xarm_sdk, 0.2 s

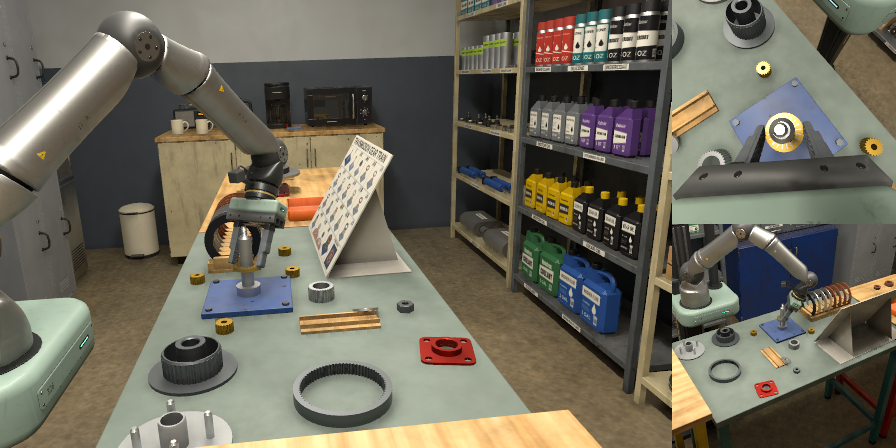R 402 302 902, -25 -44 -86, -87 50 0, 53. Base. Camera 474 -727 1247, 10 96 -26, 99 -11 -3
arm.set_servo_cartesian([401.7, 301.9, 902.4, -179.7, -30.5, -120.0])
arm.set_gripper_position(411)
base.move(0.0, 0.0, 0.0)

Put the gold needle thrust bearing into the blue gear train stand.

arm.set_servo_cartesian([401.6, 301.9, 875.0, -179.7, -30.2, -120.0])
arm.set_gripper_position(334)
